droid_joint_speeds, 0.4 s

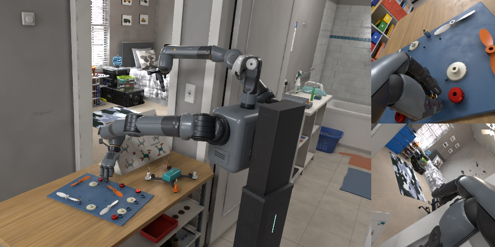R joints 142 21 -133 58 -75 70 -110, 685 -26 470, 24 -36 -90, 86 -36 37, 96, tips 17 -13 122, 29 106 123, 6 107 125, -18 107 121. L joints 72 48 -96 46 -95 93 -33, 575 373 33, 2 1 -100, 67 -74 0, 5, tips 17 -37 123, 25 -59 125, 6 -58 125, -13 -40 64. Torso joints 633. Base. Camera -689 1024 828, 70 -64 -32, -65 -75 8

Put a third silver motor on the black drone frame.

[0.00, 0.00, 0.00, 0.01, 0.00, 0.00, 0.00, 0.00, 0.000, 0.000, 0.000, 0.000, 0.000, 0.000, 0.000, 0.000, 0.000, 0.000, 0.000, 0.000, 0.11, 0.23, 0.02, 0.43, 0.02, 0.11, 0.17, 1.00, 0.000, 0.000, 0.000, -0.001, 0.003, -0.001, 0.000, 0.003, -0.001, 0.000, 0.000, -0.010, 0.000, 0.000, 0.000, 0.000]
